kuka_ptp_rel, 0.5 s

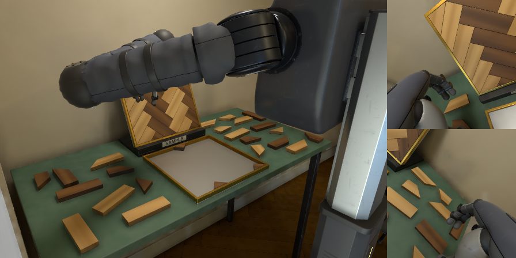R joints -22 46 39 126 60 -82 0, 380 -440 1016, -1 0 -100, 100 9 -1, 53, tips 15 13 124, 24 81 126, 6 81 125, -10 40 66, -21 39 59. L joints 69 43 -72 119 42 -93 76, 527 148 1053, 0 -1 -100, -99 -14 0, 53, tips 15 -13 124, 24 -81 125, 6 -81 125, -10 -40 66, -22 -39 60. Torso joints 779. Base. Camera -254 657 1339, 67 -63 -39, -68 -73 1

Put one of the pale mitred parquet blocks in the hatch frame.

R: PTP_REL {A1 15.06, A2 -3.03, A3 -28.97, A4 -8.43, A5 -17.40, A6 8.87, A7 8.00}
R: GRIP(53.1)
L: PTP_REL {A1 -12.38, A2 15.52, A3 -4.70, A4 5.63, A5 -11.02, A6 13.21, A7 4.41}
L: GRIP(53.1)
L: SET_thumb({thumb_x 0.0, thumb_y 0.9, thumb_z 0.0})
